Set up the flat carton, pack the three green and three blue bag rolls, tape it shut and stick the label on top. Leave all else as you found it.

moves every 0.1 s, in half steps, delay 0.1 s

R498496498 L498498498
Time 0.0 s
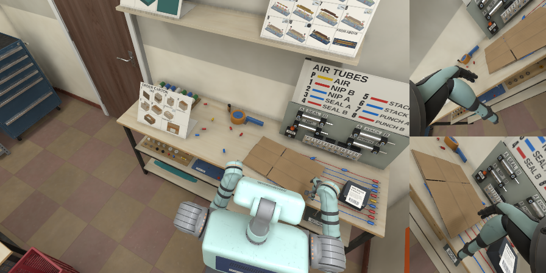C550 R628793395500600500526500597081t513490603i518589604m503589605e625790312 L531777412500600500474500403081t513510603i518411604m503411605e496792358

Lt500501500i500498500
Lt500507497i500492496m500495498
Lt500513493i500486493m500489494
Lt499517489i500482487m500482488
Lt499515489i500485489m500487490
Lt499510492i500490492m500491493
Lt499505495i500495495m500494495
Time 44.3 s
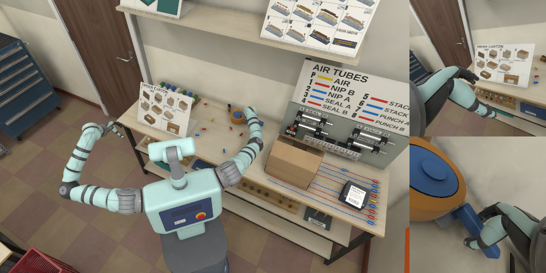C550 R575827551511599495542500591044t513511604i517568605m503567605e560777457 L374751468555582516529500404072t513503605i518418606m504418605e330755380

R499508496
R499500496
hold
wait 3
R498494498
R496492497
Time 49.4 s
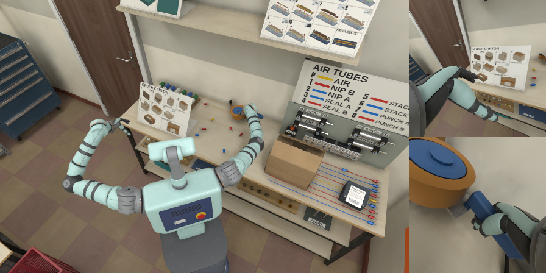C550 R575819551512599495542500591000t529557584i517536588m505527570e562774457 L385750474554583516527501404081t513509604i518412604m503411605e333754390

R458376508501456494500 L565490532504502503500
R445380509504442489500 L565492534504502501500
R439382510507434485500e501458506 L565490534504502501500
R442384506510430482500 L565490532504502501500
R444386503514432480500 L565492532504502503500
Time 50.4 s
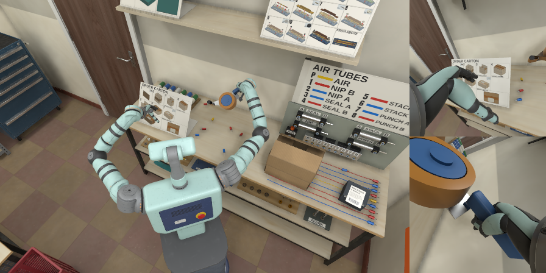C550 R550758555536585540438490578000t529557584i517536588m505527570e565755458 L422747494551585516522505403081t513511603i518411604m503410605e355749423

R456396477532444466500 L565490534
R459400471534448464500 L563492533502502502500
R462400466538450463500 L563492533504502503500
R463402462540454463500 L565492534504502501500
R462402457541456461500 L565490534504502501500
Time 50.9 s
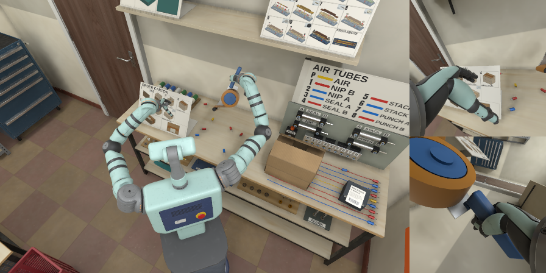C550 R539730551530552580406502534000t529557584i517536588m505527570e567750456 L441746505549586515520506402081t513511603i518411604m503410605e372746434

R463404452543458460500 L563490533504502501500
R464406448545462458500 L563490533504502501500
R467408442547464459500 L563492533504502501500
R469414443546468463500 L559492531
R481444463529480477500 L535494517
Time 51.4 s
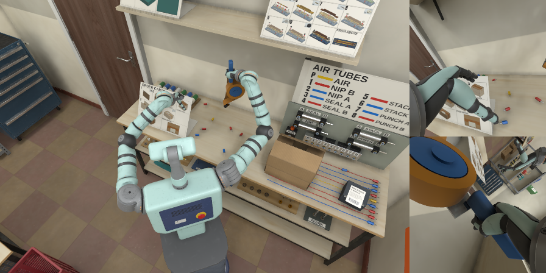C550 R529706540509509599405529506000t529557583i517536588m505527570e569747455 L458744514548586516517508402081t513511603i518411604m503410605e392741440

R493478486
R493494496500498498500
R495496497 L495498497502500500500
hold
hold
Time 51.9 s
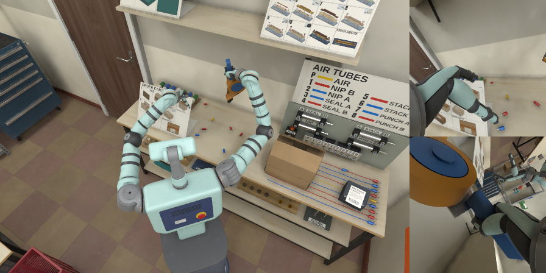C550 R525697535497491600409542501000t529557583i517536588m505527570e568747455 L464744518548586516517509402081t513511603i518411604m504410605e397740441

hold
L497494495
L495492495
hold
L497496493
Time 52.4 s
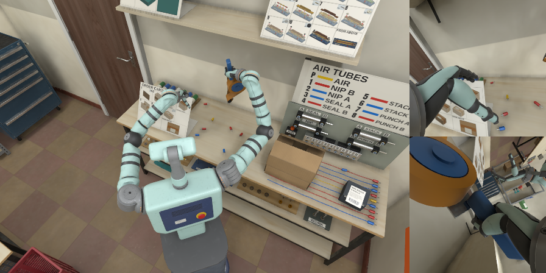C550 R526697535497491600409542501000t529557583i517536588m505527570e568747455 L464743518548586517517510402081t513511603i518411604m504410605e397740441

R499496494
R499496494498500498500
B500499498
B498496490
B495491479
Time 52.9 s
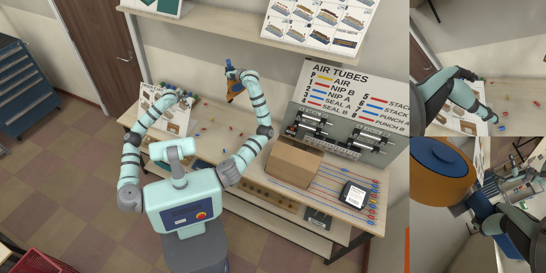C550 R526697534497491600409542501000t529557583i517536588m505527570e569746455 L464743517548586517517510402081t513511603i518411604m504410605e397740441

B492485468
R510494492 B489481457
B486477447
B484473439
B483471433
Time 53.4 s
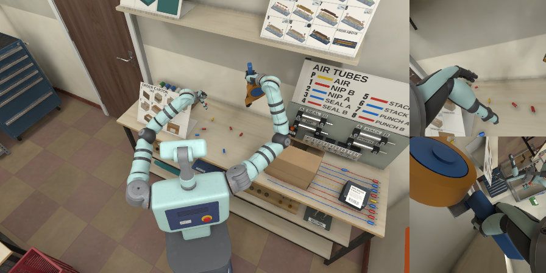C550 R559697522511491599410542514000t529557583i517536588m505527570e591746436 L496743514550586509503509400081t513511603i518411604m503410605e419740447

B481469428
B480468425
B480468425
B481468427
R493494496 B482469429
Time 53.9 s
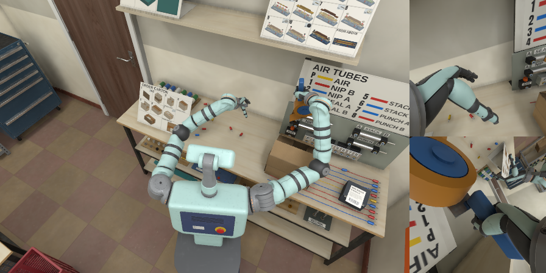C550 R619697483538491592418542538000t529557583i517536588m505527570e625746393 L555743493550586496475509404081t513511603i518411604m504410605e462740451

B483472434
B485475442
B487478450
L492496500 B490483460
B493487470
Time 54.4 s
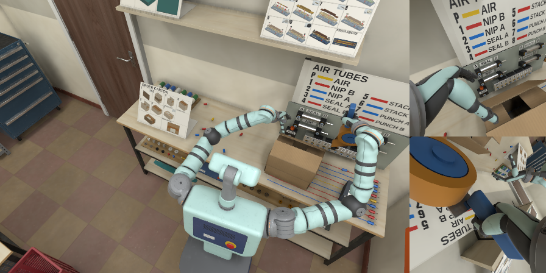C550 R657697441557491581428542555000t529557583i517536588m505527570e644746349 L598743465548586485454510412081t513511603i518411604m504410605e500740444

B495492482
hold
hold
hold
hold
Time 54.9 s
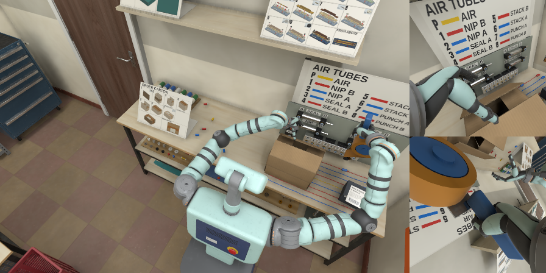C550 R667697425564491577433542561000t529557583i517536588m505527570e646746338 L610743453547586481448510415081t513511603i518411604m504410605e509740441

hold
hold
hold
hold
R493500503498500500500 L494506501
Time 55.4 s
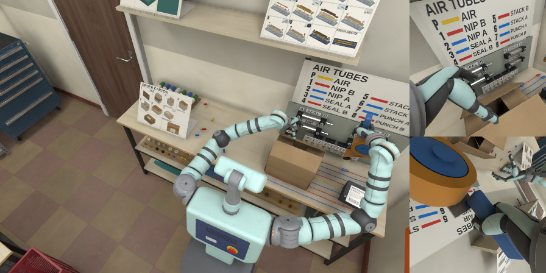C550 R668697425564491577433542561000t529557583i517536588m505527570e646746337 L610743453547586481448510415081t513511603i518411604m503410605e509740440

R499532516495498505500 L491550504500498500500
R504566529492498509500 L488596508500496500500
R507578534490498510500 L488608508500496498500
R506578530492498511500 L491598506498496498500
R499574522494498509500 L491576502
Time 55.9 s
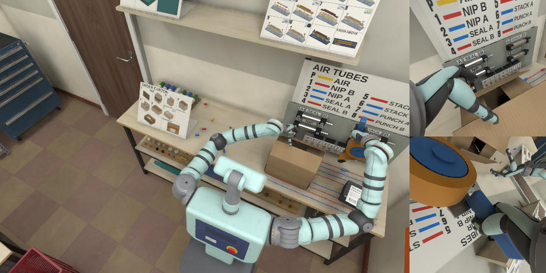C550 R669710431563499578429541558000t529557583i517536588m505527570e647752338 L609761455548586482450510414081t513511603i518411604m504410605e505752444

R497570514496498507500 L494556499
R497564505498498508500 L495548497
R495564503500500508500 L496546497
R496562501503500507500 L498542500
R493558503504500509500 L498536500500500502500t497499500
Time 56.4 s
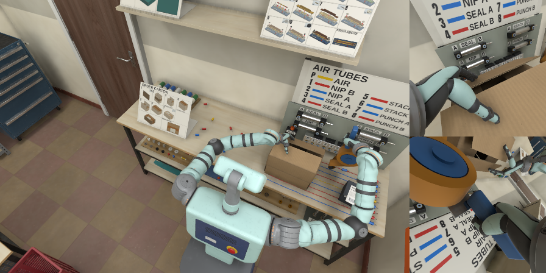C550 R669729435562505579426536556000t529557583i517536588m505527570e646765336 L608777455549586482451510414081t515511603i518411604m504409605e502763444

R486536507514500521500e487556503 L498524498m497503501
R480512510523502535500 Lt495499500m497503501
R475502513528502541500 L500510500
R475500513529502539500t504514485 Lt494500500m496504501
R482498507518502524500i498490489m500498491 Lt493499500
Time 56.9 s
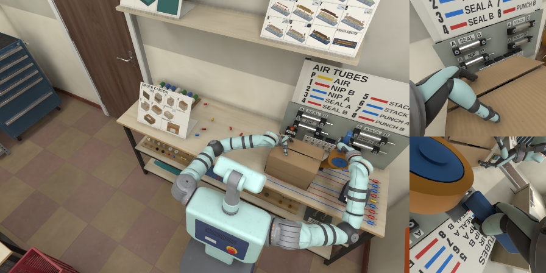C550 R666740437561506579421507561000t528556584i517536588m504529571e642780336 L608782456548586482451510414081t516511603i518411604m505409605e502765444

hold
R493494503503500507500 Lt493499499m497503501
R493494503i498491490 Lt493498499m497503501
R493492503i498491490 Lt492498499
R493478503 L498510500t491498499
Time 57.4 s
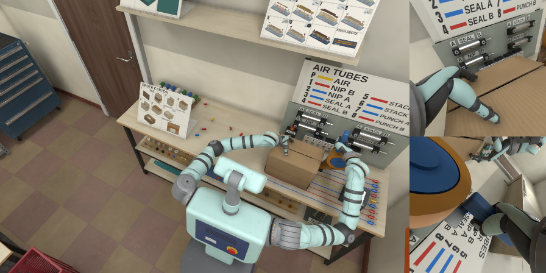C550 R664741438561505579421497561000t530555585i517534586m503530570e641783337 L608782455548586482451509414081t515511603i518411604m504410605e502765444

R491464504t506517482 Lt496496502i500502501m499502501
R491456504 Lt497490503i500506502m500503501
R489456504 Lt498485504i499509503m500505501
R482464507502502502500t504517481i499493493 Lt498487503i500506502
R477472512498502498500i499494494 Lt497491502i500501500m498505501
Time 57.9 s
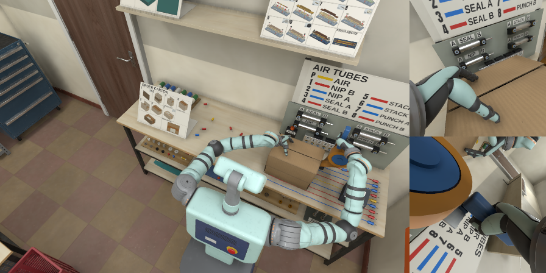C550 R663733438561505579421497561000t532554585i516532583m503530570e643778338 L608782456548586482451509414081t516510603i518416606m505409605e502765444

R470478516495502495500 Lt497494501i500497499m498504501
R465480519495500495500e499488524 Lt497496501i500496499
R463482519495500493500 Lt497497501i500495499
R463486519493502493500 Lt497498501i500495499m498503501
R463488519493502493500 Li500496499
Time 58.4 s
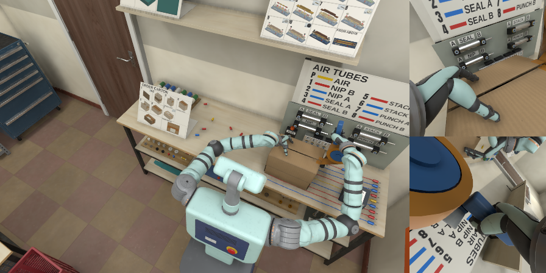C550 R657729442561503579421509561000t534554585i516531582m503530570e644772343 L608782456548586481450509414081t516510604i518417606m505408605e502765444

R463490521495500493500 Lt497499500
R461492521495500495500
R461494521495502495500
R461494519495502495500
R461496519495500495500 Li500499500m499502501
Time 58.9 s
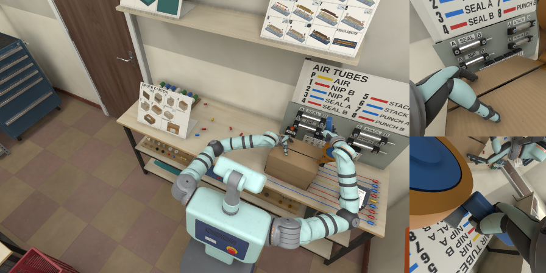C550 R647728448562501578424526560000t535554585i516531581m503529569e644767348 L608782456548586482451510414081t516511603i518413605m505409605e502765444

R461498521495502495500
R461500523495502495500
R456504524495500493500 Lt496498501
R454510525496500491500e487506534
R454512525494500491500e484506540
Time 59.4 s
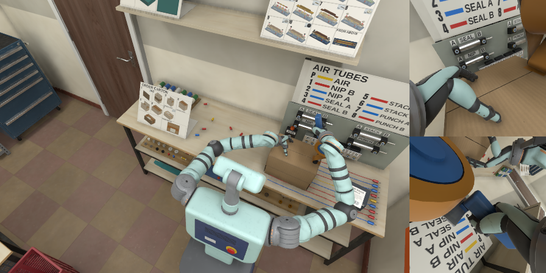C550 R637728453562499578428539557000t536555584i516530581m504528569e642763355 L607782456548586481451509414081t518511603i518412605m504409605e502765444

R454512527494500491500e484502538 Lt495496501i500501500m499502500
R454512527494502489500
R456510526494502489500 L501504496t495497501
R472506515 L498488491503502495500i500499500
R489502504 L492472478505502487500t496498501
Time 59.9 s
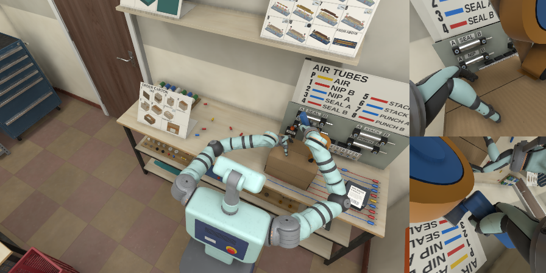C550 R624730460562497578434552554000t536555584i516530581m504528569e638761365 L608782456548586481451509413081t517511603i518413605m504409605e502765444

L477478444507506467500t498501500i500498500m500500501
L461496410507512448500m500499500e429588506
L454512395507514438500e428622483
L455522399507514438500
R500502500502500502500 L471530433505510458500
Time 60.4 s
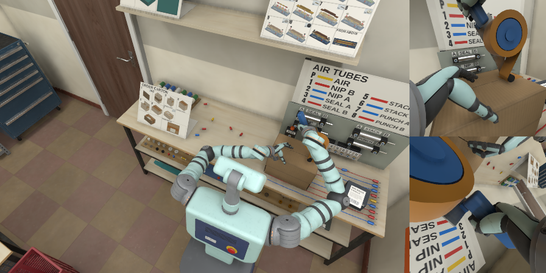C550 R623730461562497578434553554000t536555584i516530581m504528569e638761366 L601780438574565482452532418081t513510603i518412605m503410605e489783444

L488536469502506482500
L498538489
R496502501 L498532498
R472506515500500498500 L498518500
R449508528499500496500 Lm498504502
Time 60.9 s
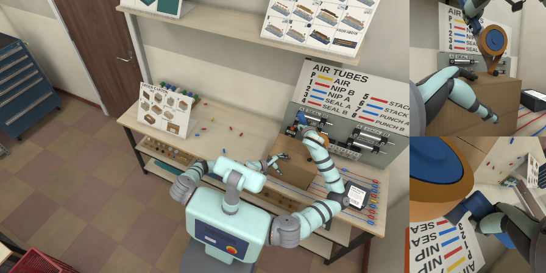C550 R623730461562497579434553554000t536555584i516530581m504528569e637761366 L598788429584550479455543422081t513510603i518412605m506406604e482800436

R440508535499502496500 Lm497507502
R437508536499502496500 L502506502498500502500m496509503
R438508534498500498500 Lm496510503
R438506532498500498500 Lm495511503
R438506532498500498500e458506546 Lm494512503
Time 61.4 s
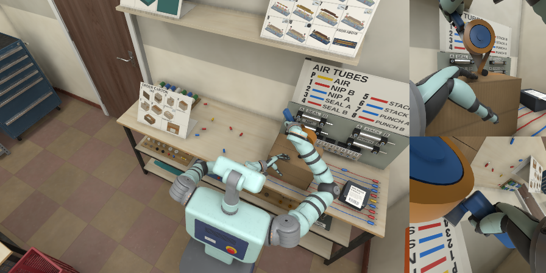C550 R607732470562496579438559551000t536555584i516530581m504528569e629759378 L598789429585549479456544422081t513510603i518412605m508404604e482801435

R438506532500500498500e454506544 Lm494514503
R438506534501500496500 Lm493515503
R438506532500500498500 Lm493516502
R441508531498500498500 L500506498m493516502
R443506529499502496500 Lm492517502
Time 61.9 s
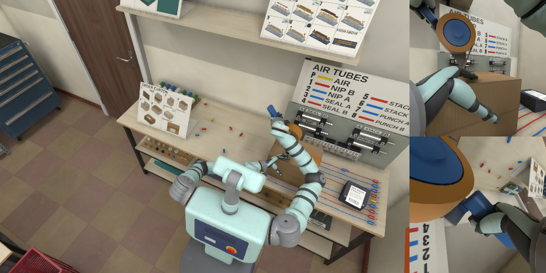C550 R590734480561496579441564549000t536555584i516530581m504528569e617757390 L598788429585549480456544422081t513510603i518412605m507406604e482801435

R445506528499502496500 Lm492517502
R447506528499500496500 Lm492518502
R447506528499500496500 Lm492519502
R447506528499500496500
R454506525499500496500 Lm492520502
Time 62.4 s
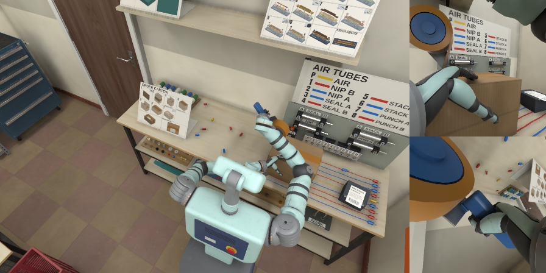C550 R574736488561495579446570547000t536555584i516530581m504528569e604753398 L598788429585549480456545422081t513510603i518412605m506407604e482801435

R461506519497500493500 Lm492521502
R468506516497500493500 Lm491521502
R472506515497500493500 Lm491521502
R477510514494500491500 Lm491522501
R480510510491500486500
